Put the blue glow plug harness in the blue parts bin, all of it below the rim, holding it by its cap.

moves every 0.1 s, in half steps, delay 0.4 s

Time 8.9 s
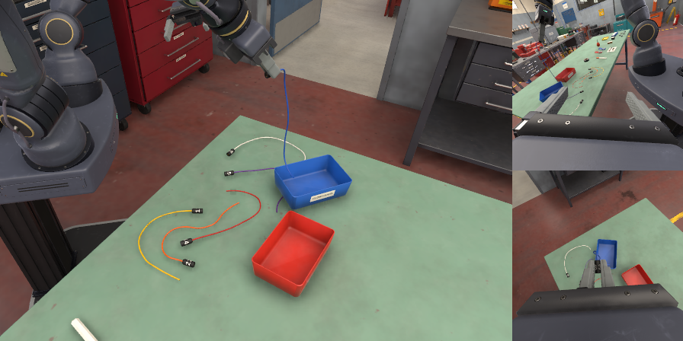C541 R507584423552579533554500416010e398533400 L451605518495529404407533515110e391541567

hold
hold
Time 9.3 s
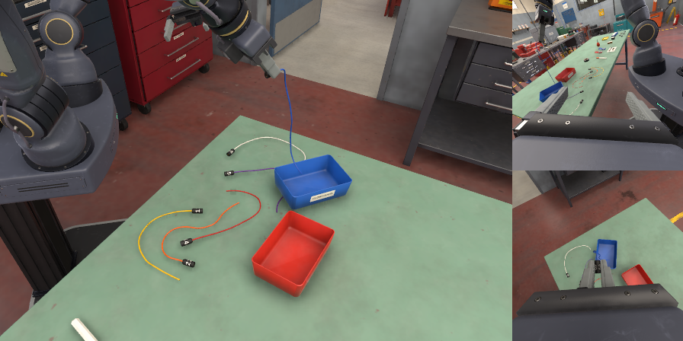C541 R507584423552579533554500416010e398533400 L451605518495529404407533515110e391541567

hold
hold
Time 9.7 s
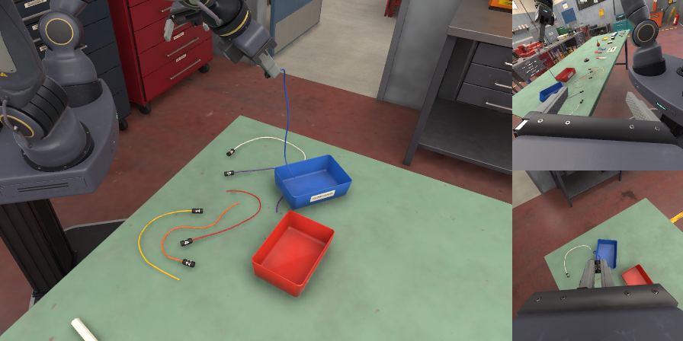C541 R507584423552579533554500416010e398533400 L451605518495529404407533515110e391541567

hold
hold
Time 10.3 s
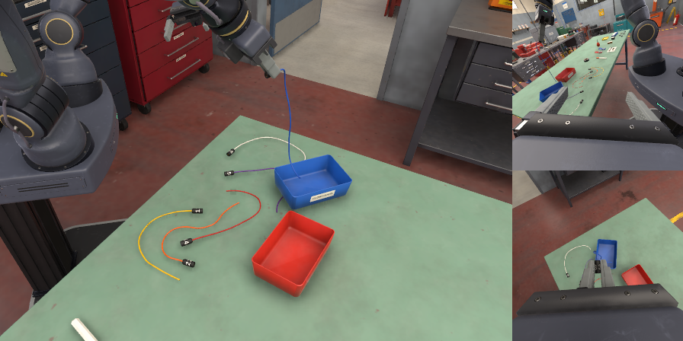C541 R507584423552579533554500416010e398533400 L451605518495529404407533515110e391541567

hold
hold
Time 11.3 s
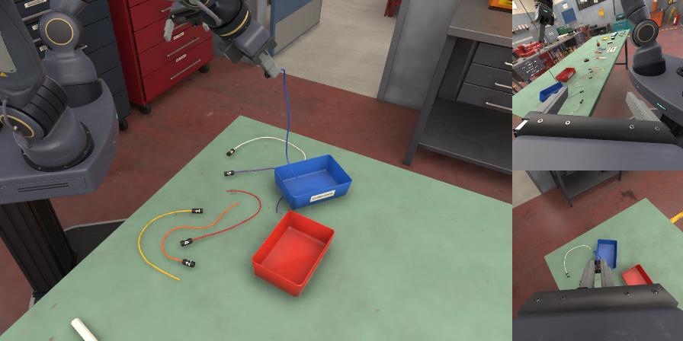C541 R507584423552579533554500416010e398533400 L451605518495529404407533515110e391541567

R507530495500510500500
R512544492499512501500
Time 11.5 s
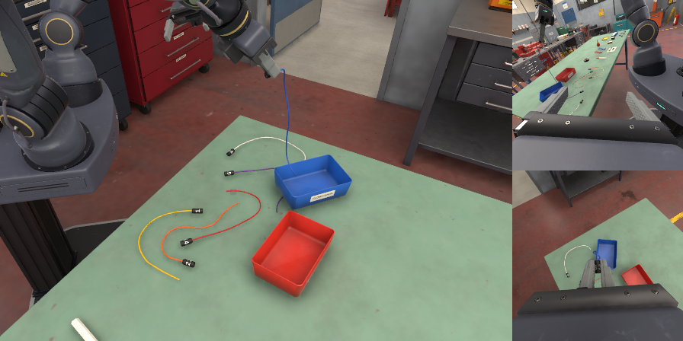C541 R507584423552579533554500416010e398533400 L451605518495529404407533515110e391541567

R515550489497514503500
R518562489497514503500
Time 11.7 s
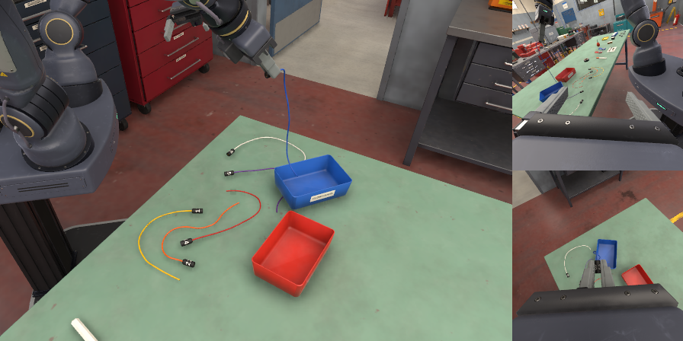C541 R507584423552579533554500416010e398533400 L451605518495529404407533515110e391541567

R519566493497514503500
R521572497498514506500e542516492
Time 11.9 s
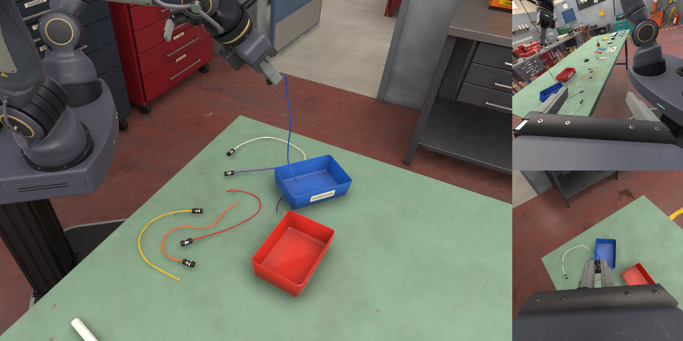C541 R508587422553579532551500414010e398533400 L451605518495529404407533515110e391541567

R523570504496514504500
R525572511495514503500
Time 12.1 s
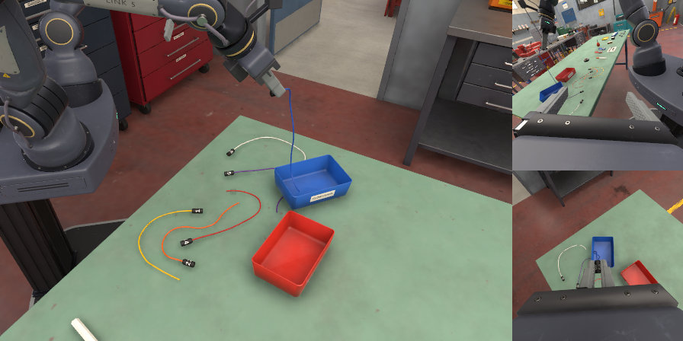C541 R510594421553580527546500411010e401533400 L451605518495529404407533515110e391541567

R524570518496514502500
R524568518495516503500e551512529
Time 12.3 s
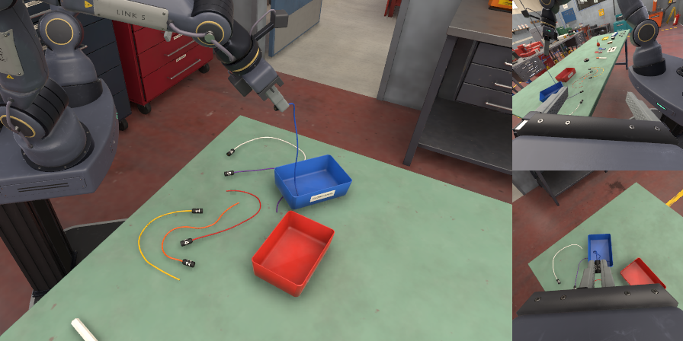C541 R512601420553581525542500409010e404534400 L451605518495529404407533515110e391541567

R521566516495516503500e552506556
R519564514493518502500e549502583
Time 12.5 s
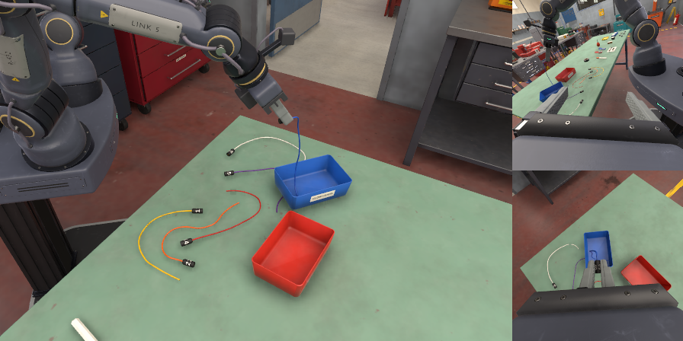C541 R515610421553583520536499407010e409536399 L451605518495529404407533515110e391540567

R519566509490520502500e550504600
R516566500489520504500e550512606
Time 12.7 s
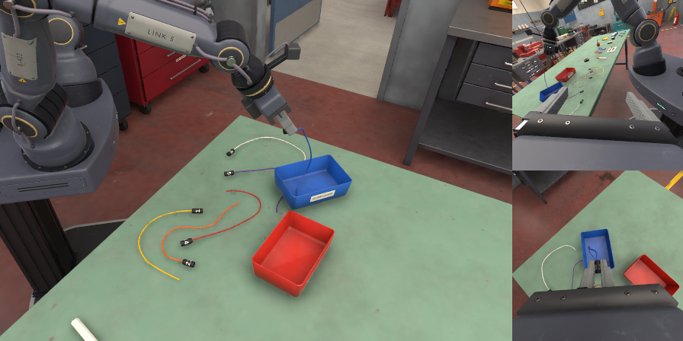C541 R518619423553584516531498405010e414538400 L451605518495529404407533515110e391540567

R514568494489522504500e550522606
R509568490489524504500e547532606
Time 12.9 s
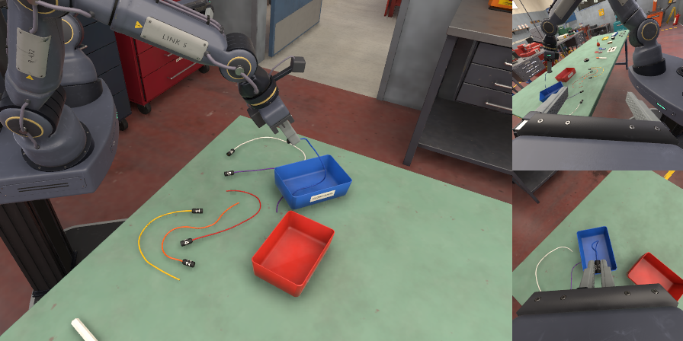C541 R521626424552585511525497403010e420539406 L451605518495529404407533515110e391540567

R505562486489524504500e543540599
R503558484489522504500e538546593
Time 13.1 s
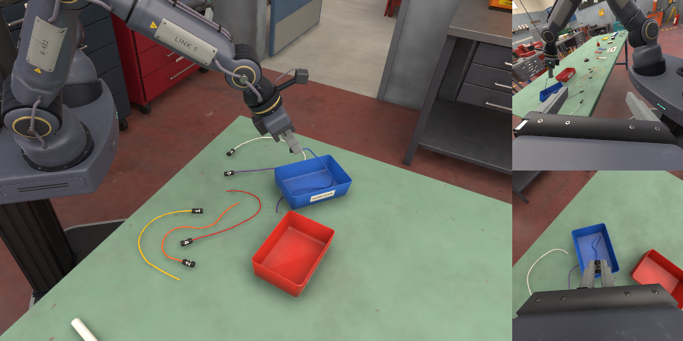C541 R523632425552585505519494402010e426539416 L451605518495529404407533515110e391541567

R503552487490522502500e535552590
R502546494492522503500e528556589
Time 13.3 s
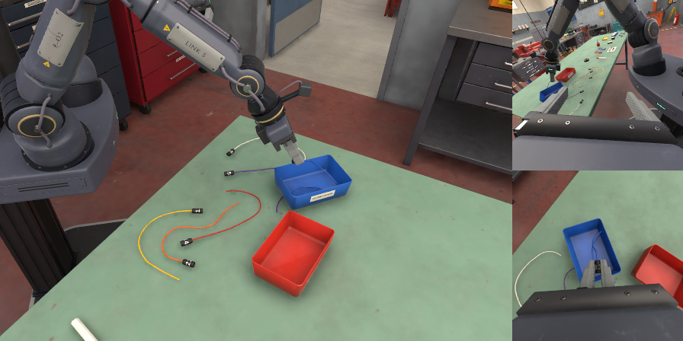C541 R525641425550586496509490401010e431542427 L451605518495529404407533515110e391540567

R503540500492520503500e522560584
R503532503495516503500e517558574
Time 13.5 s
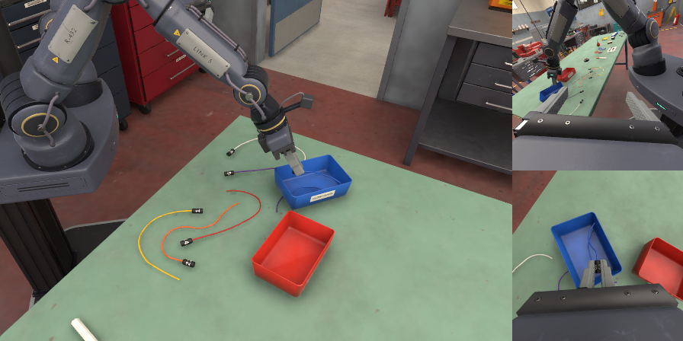C541 R525648423548587488501486401010e436546438 L451605518495529404407533515110e391540567

R502524504497514503500e512554562
R502516504499510501500e507538541
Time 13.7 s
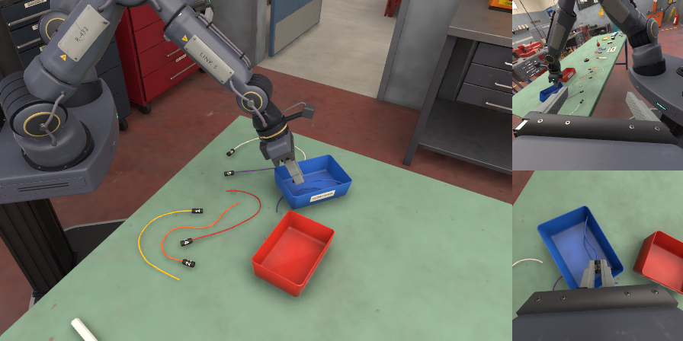C541 R526654422546587481493482402010e440551447 L451605518495529404407533515110e391540567

hold
hold
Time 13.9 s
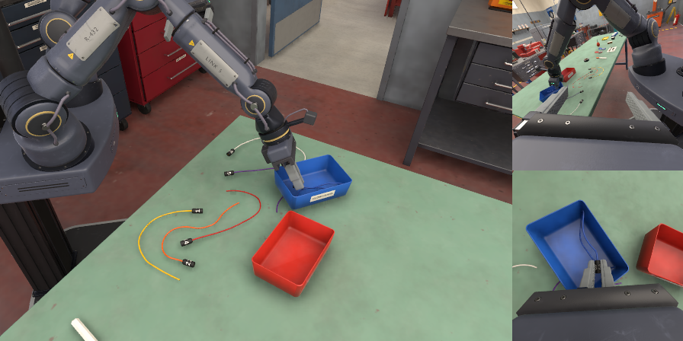C541 R526658422543587475486480403010e442557456 L451605518495529404407533515110e391540567

R499498499500500500516
hold
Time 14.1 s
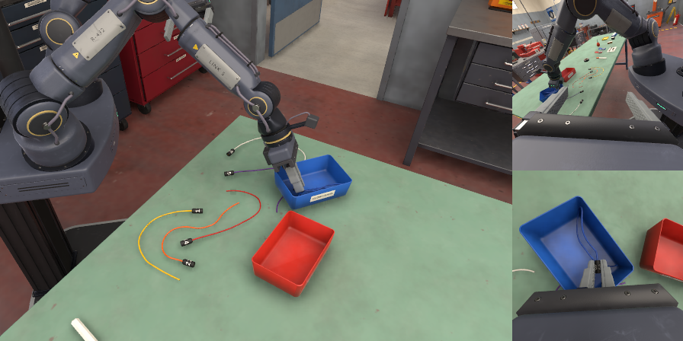C541 R527660423541587473482479404010e444563463 L451605518495529404407533515110e391540567

hold
hold
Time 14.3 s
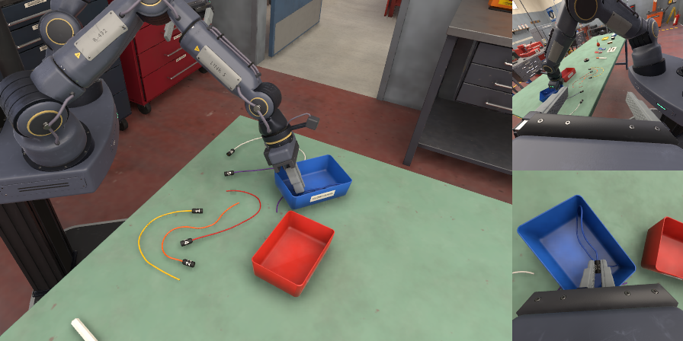C541 R527661423541587472481478404010e444565465 L451605518495529404407533515110e391540567

hold
hold
hold
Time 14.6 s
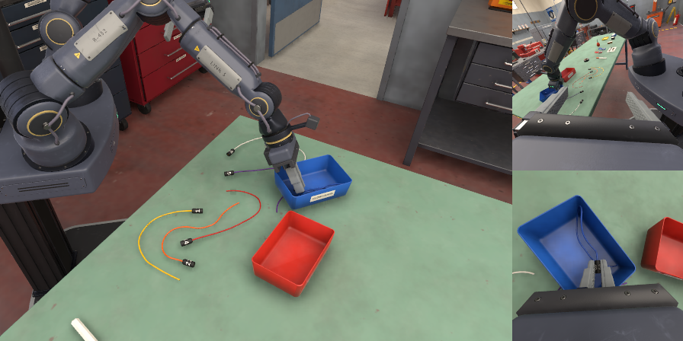C541 R527661423541587472481478404010e444565465 L451605518495529404407533515110e391540567

R496484499e496498507
R496460499e487494518
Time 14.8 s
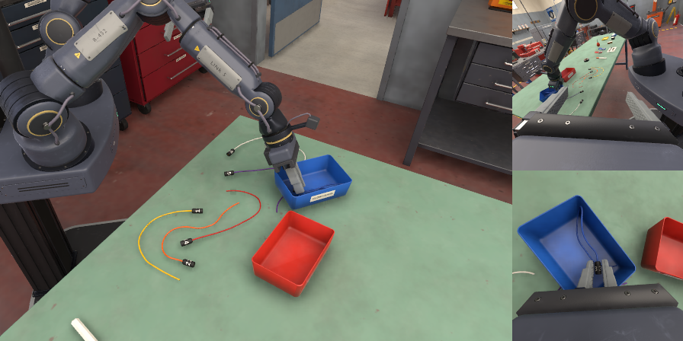C541 R527661423541587472481478404023e444565465 L451605518495529404407533515110e391541567

R496434499504504496500e476488524
R494414500509510490540e465482528
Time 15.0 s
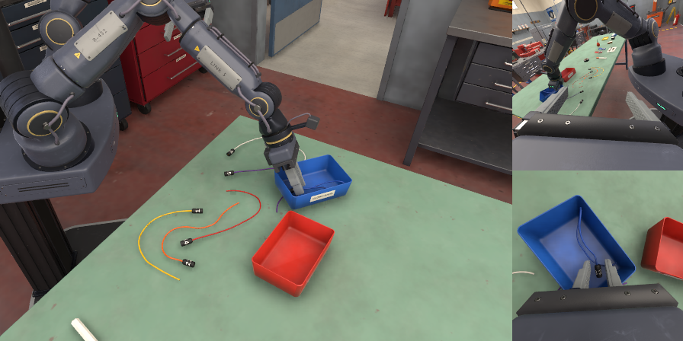C541 R527661423541587472481478404026e444565465 L451605518495529404407533515110e391541567

R485406502515514484540e455476532
R472408505519518479540e446464524
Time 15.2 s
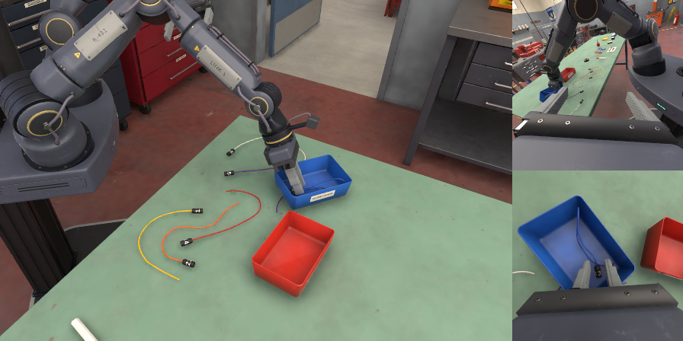C541 R527660423541587472481478404026e443564466 L451605518495529404407533515110e391540567

R463424505519518479540e444458518
R459446504515516484540e450468517
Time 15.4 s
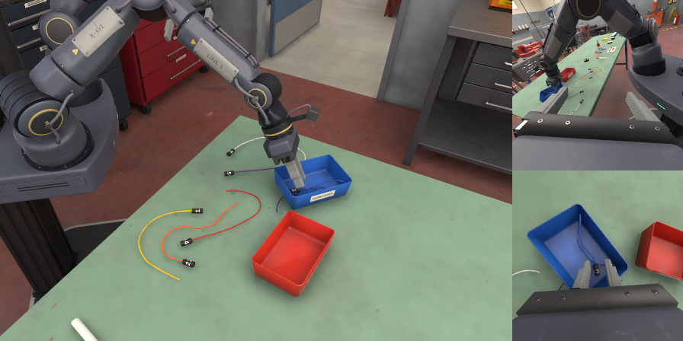C541 R527653423541587473480480404026e441563469 L451605518495529404407533515110e391540567

R470472503508510491540e467486516
R486488501504504496540e486498509
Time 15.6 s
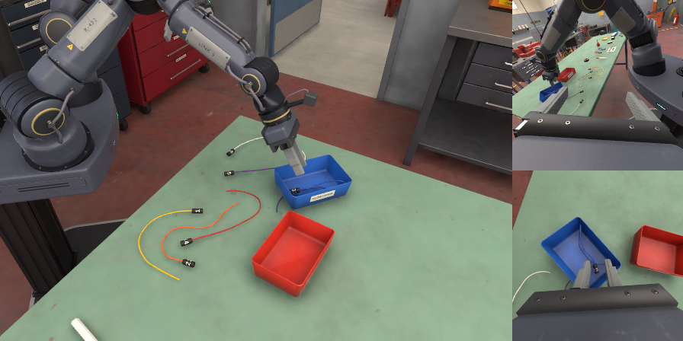C541 R525643423545586475474486405026e436560472 L451605518495529404407533515110e391541567

R496498499500502500540e499502504
R499500499499500501540e501502501
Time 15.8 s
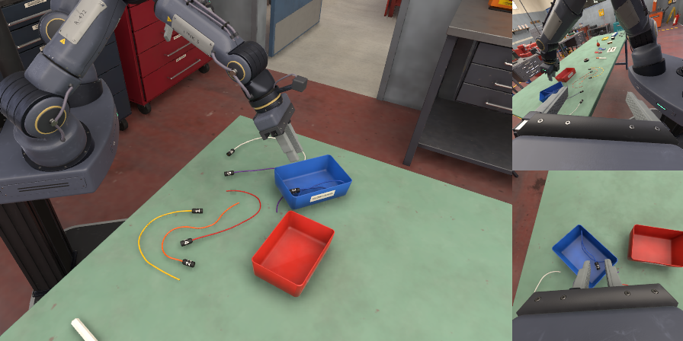C541 R522634424551583478466495406026e429555474 L451605518495529404407533515110e391540567

R499500499500500500531e503502500
Re503502500
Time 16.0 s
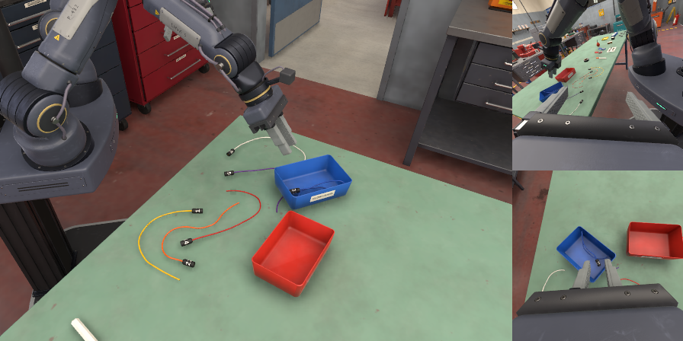C541 R518631425553582478462500407026e425553475 L451605518495529404407533515110e391540567

hold
hold
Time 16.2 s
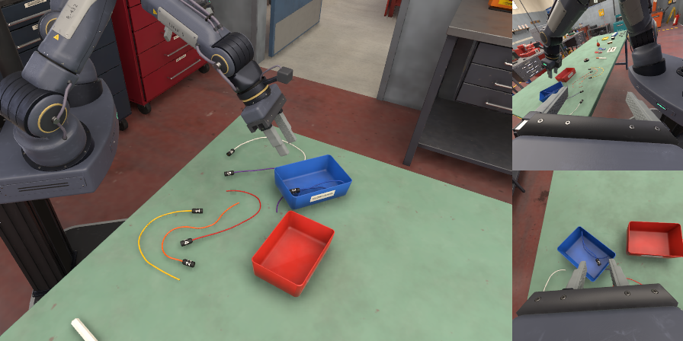C541 R518630425553582478462500408049e425553476 L451605518495529404407533515110e391540567

hold
R516502500500494500460
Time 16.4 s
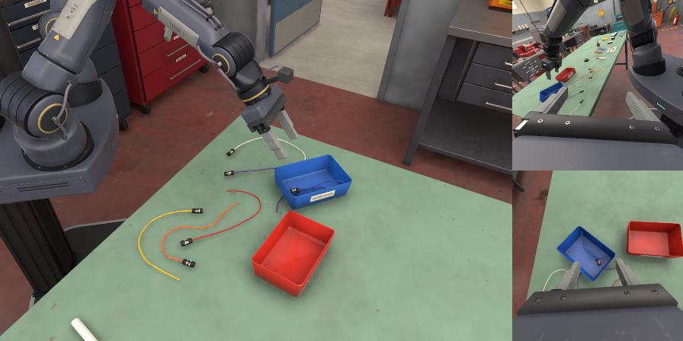C541 R518631425553582478462500408066e425553476 L451605518495529404407533515110e391540567

R536508502500488500460
R550516501500484503460
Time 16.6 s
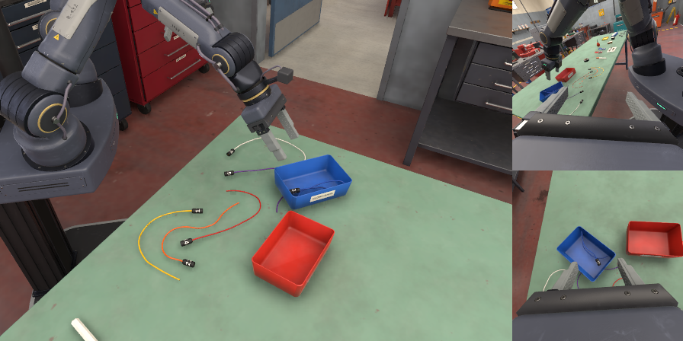C541 R518631425553582478462500408080e425553476 L451605518495529404407533515110e391540567

R555518501500482503500
R558520501501480501460
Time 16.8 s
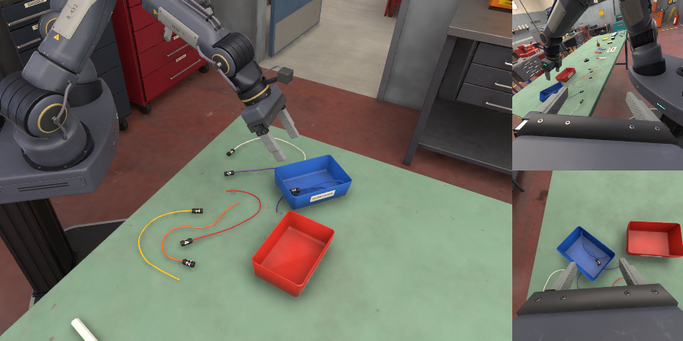C541 R518631425553582478462500408080e425553476 L451605518495529404407533515110e391540567

R557522502500480500460
R552524501500482500460
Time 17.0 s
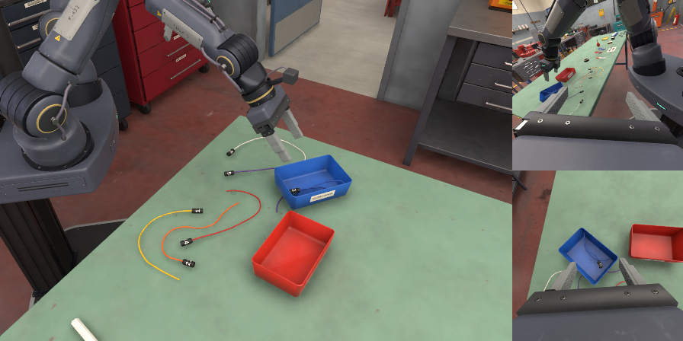C541 R522631425554582480466500406080e428553473 L451605518495529404407533515110e391540567

R551528503501480501460
R551532503501480501500
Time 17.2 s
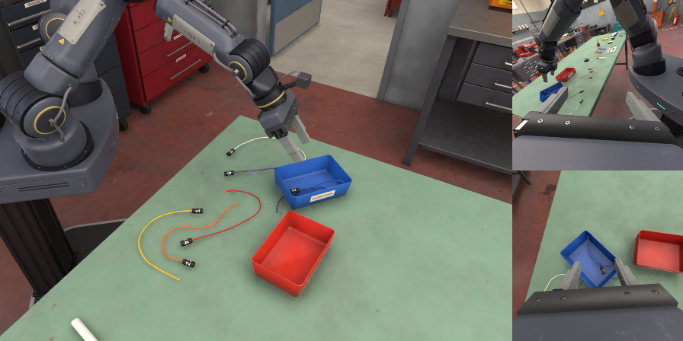C541 R528634425554583484472499404056e433555470 L451605518495529404407533514110e391540567

R548534503500482500500
R538540502500486500500
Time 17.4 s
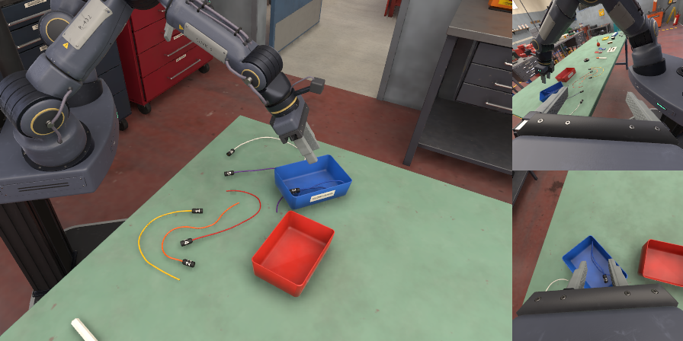C541 R534636426554583488479500402040e438557466 L451605518495529404407533514110e391540567

R526540501500492500500
R513542501
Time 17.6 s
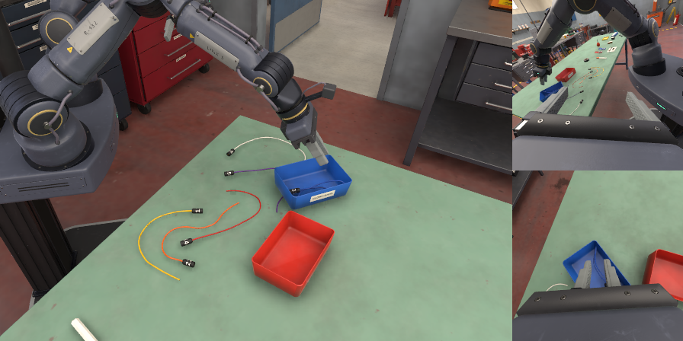C541 R539639426554583491484499401023e443560462 L451605518495529404407533514110e391540567

R503540500
R499536499e511522499
